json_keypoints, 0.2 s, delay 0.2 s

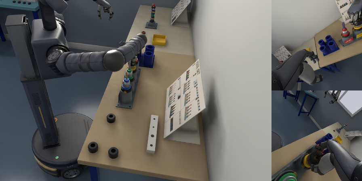R 504 -100 175, 0 0 -100, 9 100 -1, 42, tips 14 17 124, 24 74 125, 6 74 125, -10 41 57, -22 41 52. L 419 300 303, 0 0 -100, -96 26 0, 46, tips 15 -16 124, 24 -77 125, 6 -78 125, -10 -40 66, -21 -39 59. Base. Camera 107 -1230 937, 28 71 -65, 95 -31 6
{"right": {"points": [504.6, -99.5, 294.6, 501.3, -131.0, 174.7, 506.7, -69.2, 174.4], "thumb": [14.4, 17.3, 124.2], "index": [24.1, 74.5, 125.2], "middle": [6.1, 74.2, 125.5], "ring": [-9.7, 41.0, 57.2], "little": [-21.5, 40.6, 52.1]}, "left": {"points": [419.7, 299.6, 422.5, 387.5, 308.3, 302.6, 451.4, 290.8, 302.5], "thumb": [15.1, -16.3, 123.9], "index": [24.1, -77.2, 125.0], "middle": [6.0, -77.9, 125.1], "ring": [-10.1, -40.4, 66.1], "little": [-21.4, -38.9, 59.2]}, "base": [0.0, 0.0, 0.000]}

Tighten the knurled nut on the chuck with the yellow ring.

{"right": {"points": [503.6, -99.7, 294.3, 487.6, -118.4, 174.5, 518.3, -82.0, 174.2], "thumb": [16.4, 39.4, 119.5], "index": [22.4, 62.5, 123.0], "middle": [6.0, 61.3, 122.0], "ring": [-10.2, 43.4, 55.3], "little": [-21.4, 41.3, 50.7]}, "left": {"points": [419.7, 299.5, 422.7, 387.4, 308.3, 302.7, 451.7, 290.8, 302.7], "thumb": [15.0, -16.4, 124.0], "index": [24.1, -77.1, 125.0], "middle": [6.0, -78.3, 124.9], "little": [-20.6, -39.0, 59.4]}}
